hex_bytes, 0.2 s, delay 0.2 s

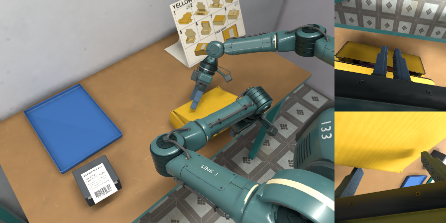R 97 777 676, -36 80 -49, -7 -54 -84, 110. L 233 766 524, -8 98 15, -82 2 -57, 12. Base. Camera 879, 0 78 63, 100 1 0

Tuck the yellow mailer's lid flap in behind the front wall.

800800800800800800003791803869800800800E41800800800
